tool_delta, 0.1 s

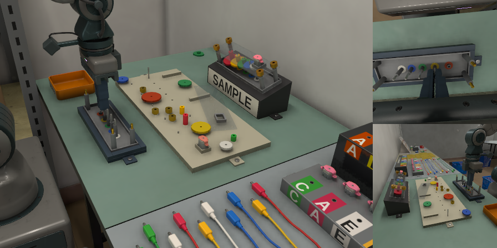R -178 398 723, 0 100 0, -48 0 88, 2. Camera 1275, 1 53 85, 100 -1 0

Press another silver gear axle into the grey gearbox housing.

R500500502500500500498
